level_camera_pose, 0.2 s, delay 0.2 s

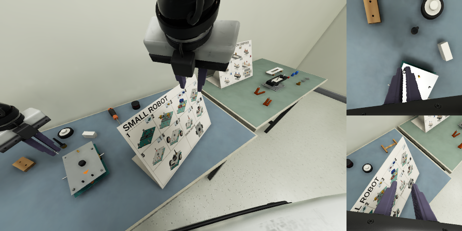R 50 168 283, 18 82 54, 95 0 -32, 36. L -463 414 214, -1 100 0, 32 0 95, 8. Base. Camera 1371, 0 72 70, 100 0 0
R513542321518582554595500468036 L384603304499600500532500595008 B500500500

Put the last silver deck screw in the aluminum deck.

R512542321 L386609304500600500531500595000
